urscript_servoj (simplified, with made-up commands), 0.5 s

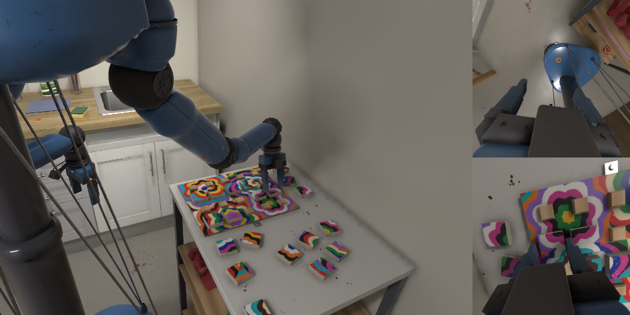R joints -1 38 53 -13 -98 120, 622 -257 896, -12 -22 -97, -87 49 0, 58. L joints 7 -49 143 0 -94 -7, 147 224 906, 0 0 -100, 0 -100 0, 94. Torso joints 746. Base. Camera -293 -671 1571, 73 47 -49, 56 -83 5
right: servoj([-0.0135, 0.6590, 0.9217, -0.2245, -1.7056, 2.0862])
right: rq_move(99)
left: servoj([0.1213, -0.8638, 2.4980, -0.0002, -1.6346, -0.1213])
left: rq_move(0)
set_torso([0.746])
set_base([0.000, 0.000, 0.0000])

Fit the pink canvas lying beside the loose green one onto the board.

right: servoj([0.1592, 0.5853, 1.1283, -0.1631, -1.7824, 1.9493])
right: rq_move(77)
left: servoj([0.1168, -0.8645, 2.4984, -0.0004, -1.6339, -0.1168])
